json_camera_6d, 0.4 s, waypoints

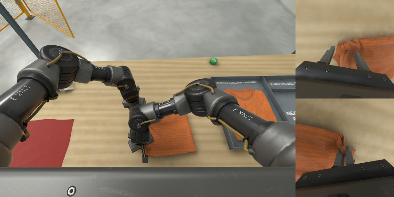R -31 250 751, 0 53 85, -89 38 -25, 7. L -56 73 831, 14 53 84, 97 9 -22, 60. Base. Head 0 58. Camera 798, 0 -53 -85
{"right": {"position": [-0.031, 0.250, 0.751], "rotation": [0.456, 0.755, -0.471, -0.890, 0.384, -0.246], "gripper": 0.007}, "left": {"position": [-0.056, 0.073, 0.831], "rotation": [0.192, -0.845, 0.500, 0.971, 0.091, -0.219], "gripper": 0.060}, "base": [0.000, 0.000, 0.000], "head": [-0.002, 1.012]}

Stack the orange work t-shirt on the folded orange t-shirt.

{"right": {"position": [-0.031, 0.251, 0.751], "rotation": [0.456, 0.755, -0.471, -0.890, 0.384, -0.248], "gripper": 0.006}, "left": {"position": [-0.057, 0.094, 0.849], "rotation": [0.176, -0.837, 0.518, 0.974, 0.073, -0.212], "gripper": 0.057}, "base": [0.000, 0.000, 0.000], "head": [-0.002, 1.012]}
